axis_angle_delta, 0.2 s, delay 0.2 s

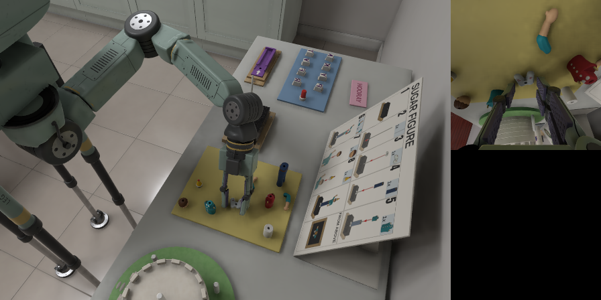R 663 86 33, 13 -49 -86, 99 6 11, 40. Base. Camera 806 -278 758, -25 56 -79, 92 39 -2

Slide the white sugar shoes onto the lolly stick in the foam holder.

position: 0.0 0.0 0.0; gripper: 0.0
base: 0.0 0.0 0.0
